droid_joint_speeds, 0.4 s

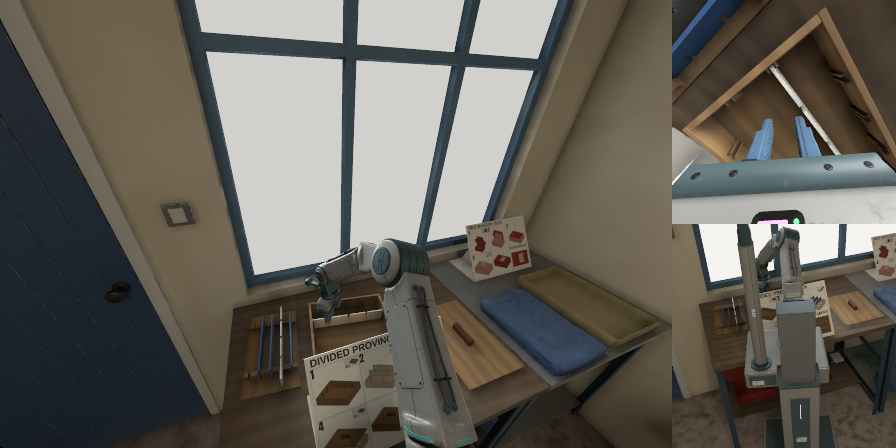R joints 3 55 28 86 -32 47 -29, 626 153 899, 1 0 -100, 91 -41 1, 27. Torso joints 592. Base. Camera 15 147 1632, 88 -3 -47, -3 -100 0

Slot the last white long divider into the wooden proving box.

[-0.33, -0.06, -0.16, 0.04, 0.16, -0.06, 0.82, 0.75, 0.000, 0.000, 0.000, 0.000]
